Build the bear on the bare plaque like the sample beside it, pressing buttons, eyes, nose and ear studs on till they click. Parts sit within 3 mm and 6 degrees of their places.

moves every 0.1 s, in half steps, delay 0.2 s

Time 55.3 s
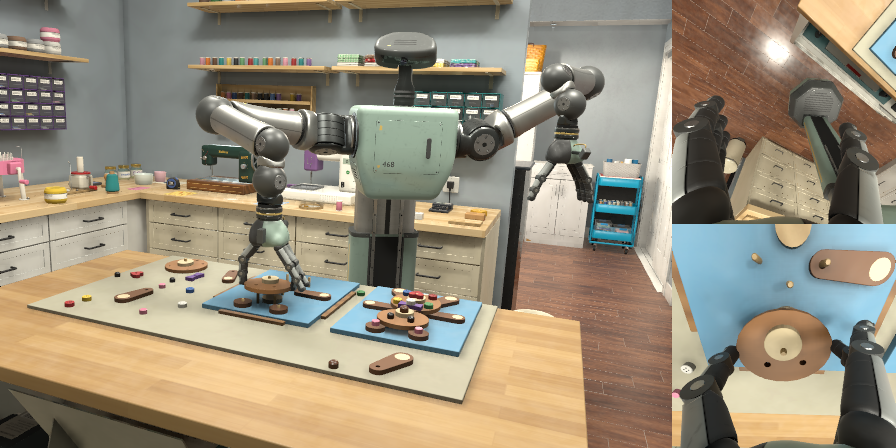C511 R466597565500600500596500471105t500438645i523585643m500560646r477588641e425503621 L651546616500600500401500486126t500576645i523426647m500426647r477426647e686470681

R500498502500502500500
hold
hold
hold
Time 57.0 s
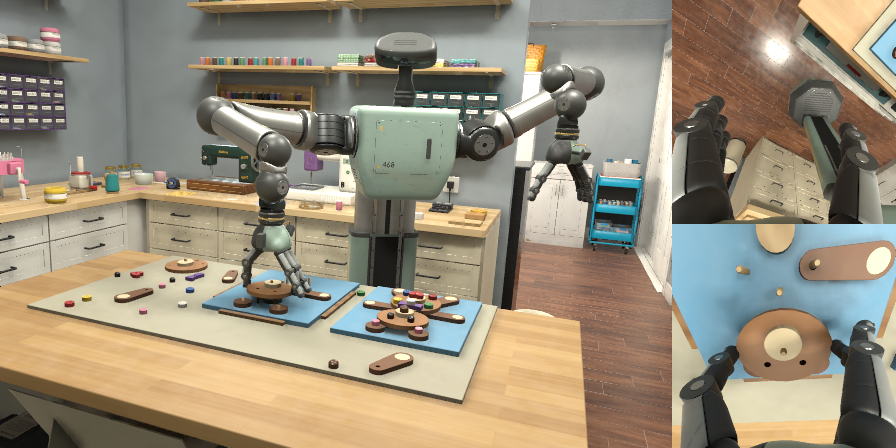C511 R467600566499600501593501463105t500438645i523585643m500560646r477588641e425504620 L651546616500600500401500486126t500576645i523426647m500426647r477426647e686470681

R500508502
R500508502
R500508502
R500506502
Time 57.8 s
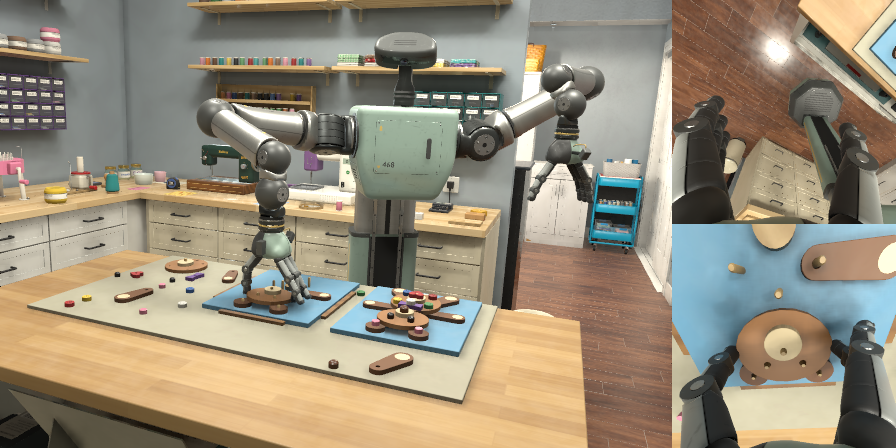C511 R467604566499600501593501463105t500438645i523585643m500560646r477588641e426505619 L651546616500600500401500486126t500576645i523426647m500426647r477426647e686470681

Rt500514501i500502499m500475501
R500500502t500501500i500501500m500498500
Rt500499500m500501500
hold
R498498502t500500501i500499500m500500501
R498494502t500500501i500499501m500500501
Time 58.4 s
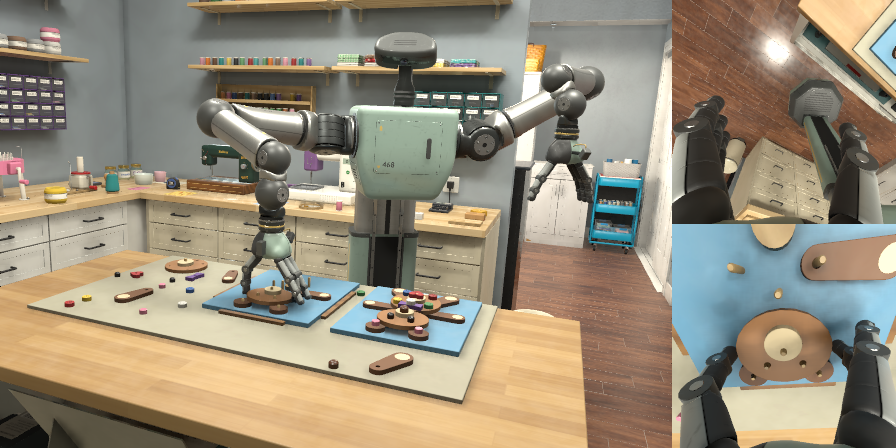C511 R467604566499600501593501463109t500436645i523585643m500563646r477588641e426506619 L651546616500600500401500486126t500576645i523426647m500426647r477426647e686470681

R500478502t500496501i500502499m500504501r500502499
R501462504t500493500i500510494m500507500r500508494
R501446504498500498500t500494500i500513491m500505500r500511492
R501434504t500498499i500509493m500502500r500510492
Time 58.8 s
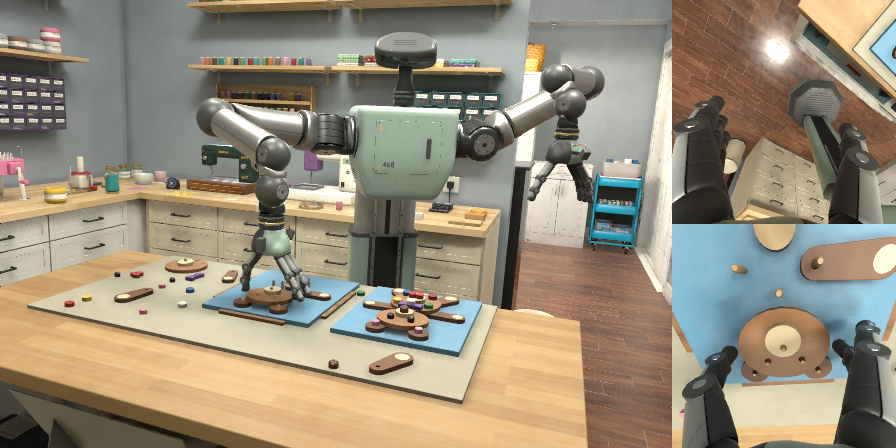C511 R467601566500600501593501463115t500434646i523586642m500566647r477589640e425505620 L651546616500600500401500486126t500576645i523426647m500426647r477426647e686470681

R500436502m500499500r500508494e501472506
R500452502i500504497r500504496e506466501
R500472502i500506495r500504496e506476499
Ri500506495
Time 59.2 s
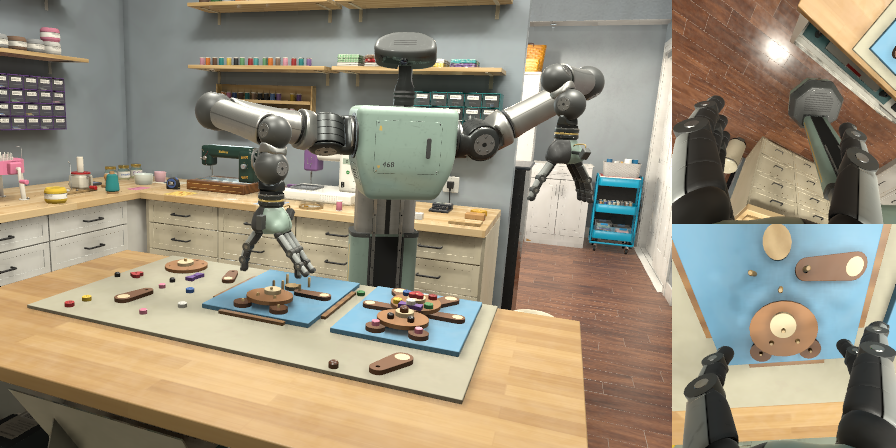C511 R467588566501600500593500463121t500430645i523593637m500569646r477599632e424501623 L651546616500600500401500486126t500576645i523426647m500426647r477426647e686470681

hold
Ri500504497
B500500501
B502502509
Ri500504496 B504506525
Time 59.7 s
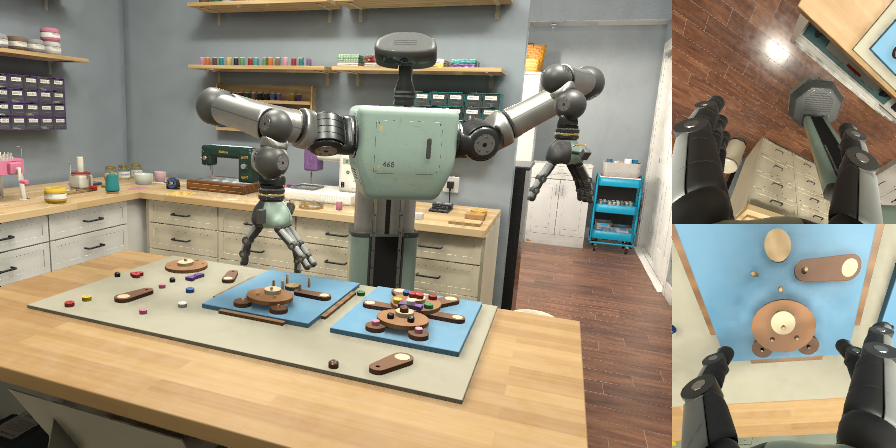C511 R467586566500600500593500463120t500430645i523596635m500568646r477602629e424498623 L651546616500600500401500486126t500576645i523426647m500426647r477426647e686470680

Ri500504496 B507509541
B509512554
Ri500502498 B510515563
B510516565
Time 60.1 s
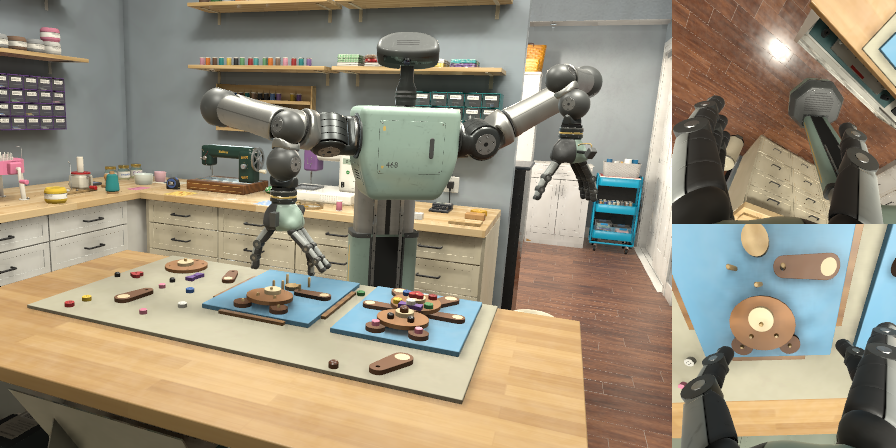C511 R478586560501600500595499470120t500430645i523598633m500568646r477602629e432498613 L657546622500600500402500480126t500576645i523426647m500426647r477426647e689470689

R499496504498500500500 B510515564
Ri500502498 B509512557
B507510546
B504506529
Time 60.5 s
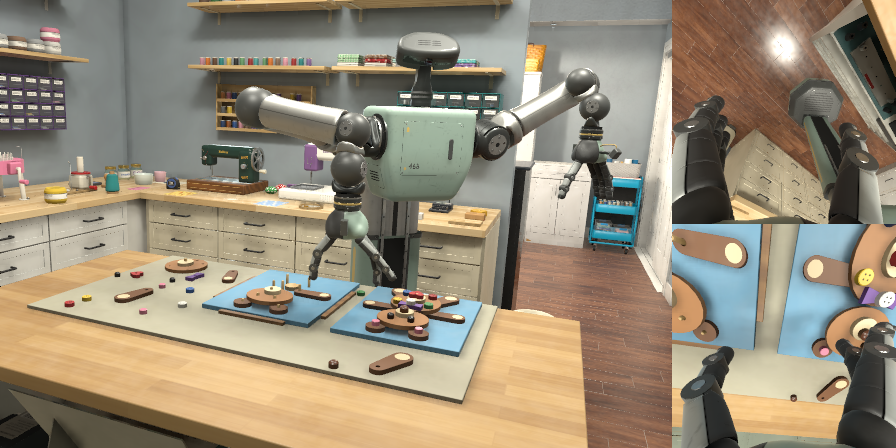C511 R514586545500600500599500489120t500430645i523597634m500568646r477602629e457498589 L678547640500600500408499461126t500576645i523426647m500426647r477426647e696470712

Ri500504497 B502503512
hold
hold
Ri500504496
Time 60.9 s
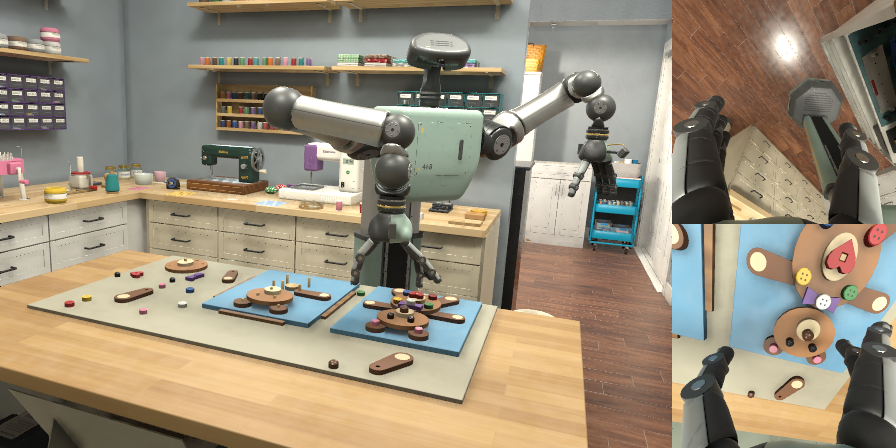C511 R532586541500600500600500498120t500430645i523595635m500568646r477602629e472498578 L687547652499600500412499452126t500576645i523426647m500426647r477426647e697471725

Ri500504496
hold
hold
hold
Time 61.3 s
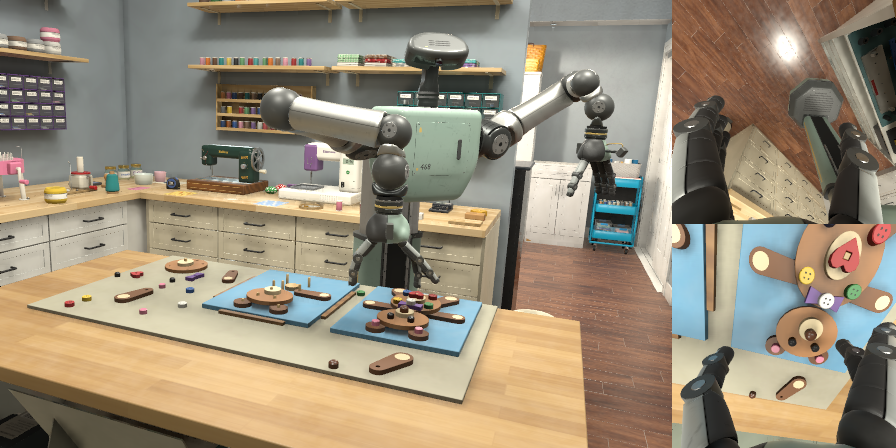C511 R531586540500600500600500498120t500430645i523598633m500568646r477602629e471498579 L686546651500600500412500453126t500576645i523426647m500426647r477426647e697470724

hold
R498498486500506500500t500504500m500496500
R499498470500512500500t500507500m500492500
R499498452500520500500t500510500m500490500
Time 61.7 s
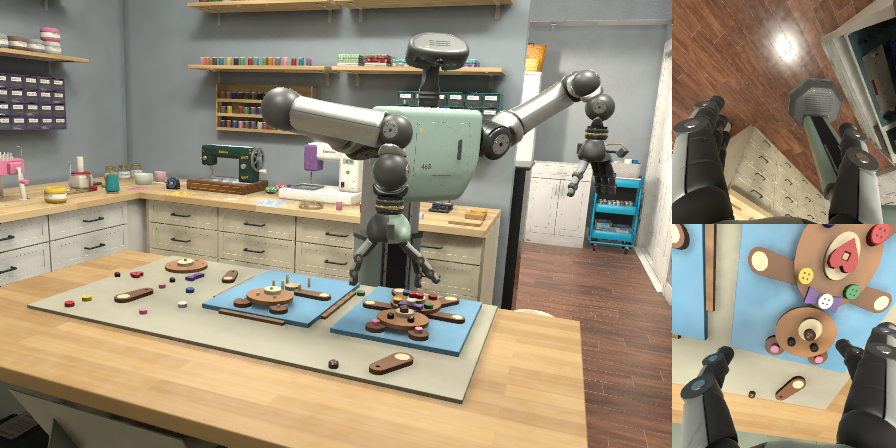C511 R531586540500600500600500498120t500430645i523598633m500568646r477602629e471498579 L686546651500600500412500453126t500576645i523426647m500426647r477426647e697470724

R496500438500528500500t500510500m500489500
R496498424500538500500t500508500m500489500
R497498413500546500500t500506500m500489500
R497498405498550500500t500506500m500488500
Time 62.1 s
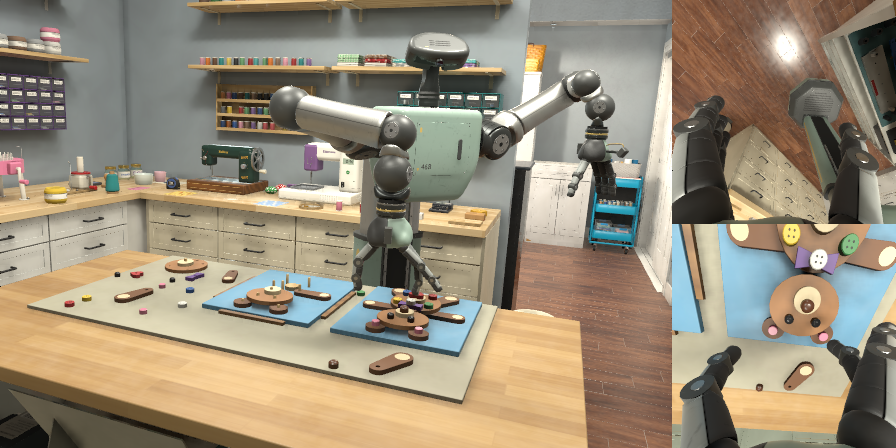C511 R531586528500600500598500480098t500441645i523598633m500556646r477602629e476498575 L686546651500600500412500453126t500576645i523426647m500426647r477426647e697470724

R497500405498552500500t500506500m500488500e578498466
R498506409500550500500t500508500m500488500
R497516415498544500500t500509500m500488500
R497532432498534500500t500509500m500495500
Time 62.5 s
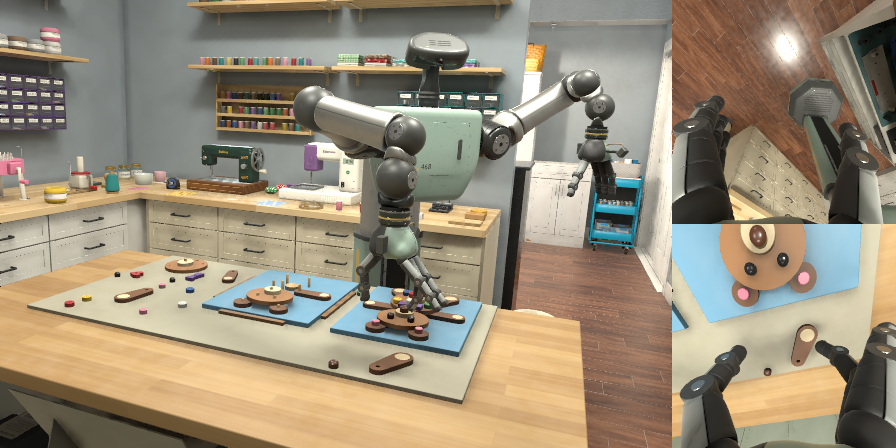C511 R531587505500600501580501441076t500448645i523598633m500541646r477602629e496498567 L686546651500600500412500453126t500576645i523426647m500426647r477426647e697470724

R496544448498524500500t500509500m500495500
R495550470498514500500t500509500m500497500
R498550488t500509500
R498540500t500501500m500499500
